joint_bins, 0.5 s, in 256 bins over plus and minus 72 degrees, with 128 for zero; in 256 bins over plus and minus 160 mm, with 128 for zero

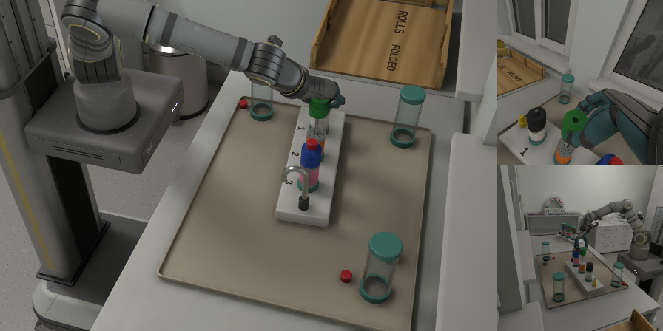R joints 65 36 67 97 7 37 -16, 545 23 198, -9 50 -86, 98 17 0, 33, tips 13 16 104, 20 61 105, 5 62 105. Torso joints 475. Base. Camera 680 -951 969, -20 68 -70, 96 28 0

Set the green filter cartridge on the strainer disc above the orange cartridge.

127 130 127 130 127 125 127 58 128 128 128 128 128 128 128 128 128 128 128 128 128
